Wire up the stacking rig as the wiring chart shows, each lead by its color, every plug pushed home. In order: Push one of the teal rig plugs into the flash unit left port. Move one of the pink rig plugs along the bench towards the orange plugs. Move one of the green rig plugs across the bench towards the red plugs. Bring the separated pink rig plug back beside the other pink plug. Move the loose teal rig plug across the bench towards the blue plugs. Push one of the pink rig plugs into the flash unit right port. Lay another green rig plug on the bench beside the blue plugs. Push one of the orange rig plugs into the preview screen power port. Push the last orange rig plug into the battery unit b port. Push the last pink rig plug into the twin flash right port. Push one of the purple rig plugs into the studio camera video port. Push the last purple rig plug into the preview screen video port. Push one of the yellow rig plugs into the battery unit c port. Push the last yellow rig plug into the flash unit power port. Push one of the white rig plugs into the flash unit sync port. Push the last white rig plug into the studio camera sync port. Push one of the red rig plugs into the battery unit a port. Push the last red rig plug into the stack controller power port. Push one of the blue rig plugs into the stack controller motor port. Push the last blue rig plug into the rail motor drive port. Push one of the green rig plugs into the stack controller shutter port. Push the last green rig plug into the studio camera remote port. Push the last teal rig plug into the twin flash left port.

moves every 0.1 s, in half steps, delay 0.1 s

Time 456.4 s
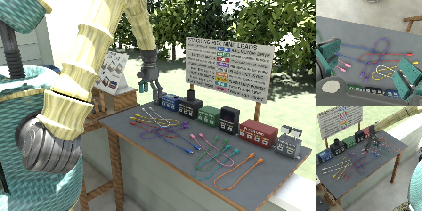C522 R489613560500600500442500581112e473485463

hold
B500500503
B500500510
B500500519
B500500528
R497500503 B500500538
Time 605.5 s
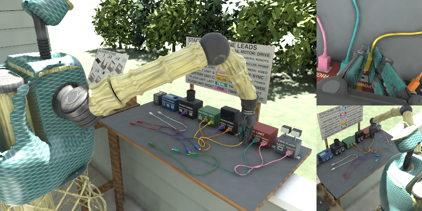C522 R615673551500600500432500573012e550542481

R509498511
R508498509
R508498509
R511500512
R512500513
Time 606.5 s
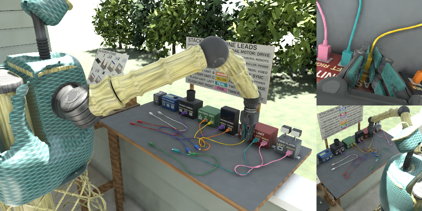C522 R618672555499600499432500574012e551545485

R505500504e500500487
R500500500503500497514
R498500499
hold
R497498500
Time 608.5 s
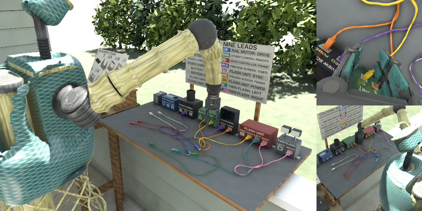C522 R571665591500600500403500526035e540530505

R403502591502464501500
R406502590502464501500
R407502589500464500500e475510571
R406500593500464500500e475514571
R407502592502464501500e474518573
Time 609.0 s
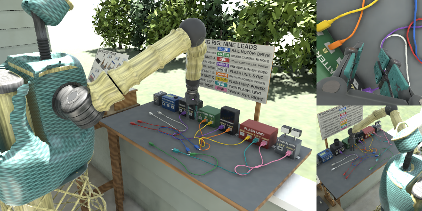C522 R545666616501600500400501492035e534532525

R408502595502464501500e470520574
R408504595500464500500e467524575
R409504593500464500500e464526575
R412504593502466501500e463528574
R417504587502468501500e462530568
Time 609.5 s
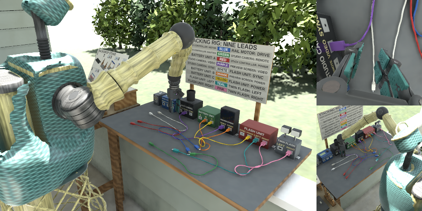C522 R520667641500600499409500459035e524539546

R429506573500472500500e466528558
R442506561501478498500e471526549
R459508541503486500500e480518533
R475510526502492501500
R487506512
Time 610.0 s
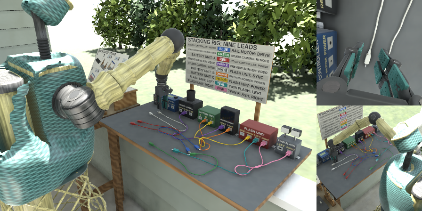C522 R504669658500600500419500441035e517545558

hold
hold
hold
hold
hold
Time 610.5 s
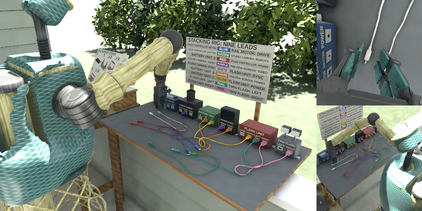C522 R503669659500600500420500440035e516546559

R501500498
hold
hold
hold
R500516500500498500492
R500530497
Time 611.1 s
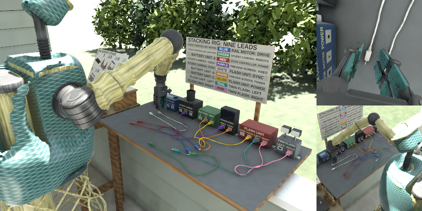C522 R503670659500600500420500440035e517546559

R500532497
R500524500
R498520499
R498518499
R500516500
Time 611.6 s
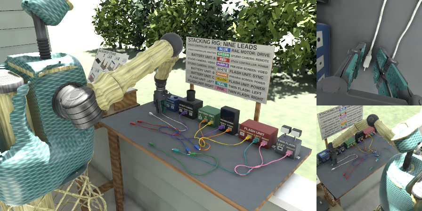C522 R503677658500600500420500440027e517550561

R500514500
R498510499
hold
R500500500
R500500500501500498473
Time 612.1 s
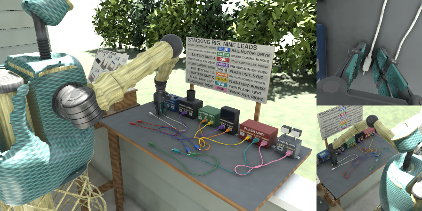C522 R504680658500600500420500440027e517551561

hold
hold
hold
hold
hold
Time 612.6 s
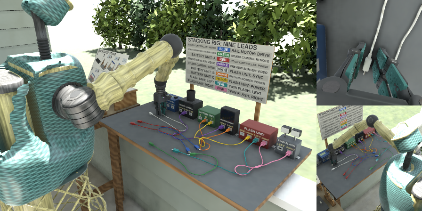C522 R503680658500600500420501440019e516551562

hold
hold
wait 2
R500478500e505494494
R500452500
R500422500
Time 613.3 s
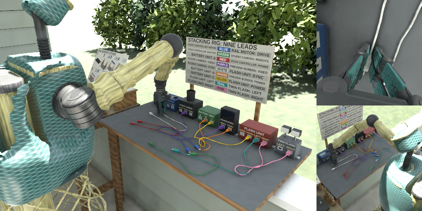C522 R504675658500600501420501440012e517548560

R500406497
R510406488499504502500e506448463
R525420471499510502500e516454453
R547428446499522502500e524446436
R565430424499530502500e528440419
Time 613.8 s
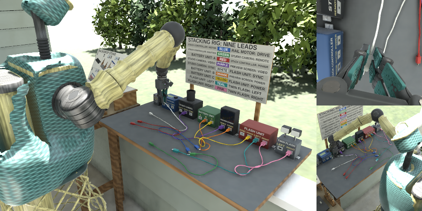C522 R509652652500600501415501447012e519533548

R574432411500534500500e530442407
R578438406500536500500e527446404
R584444403497538500500e524450405
R585448402497538500500e523456403
R585456402497538500500
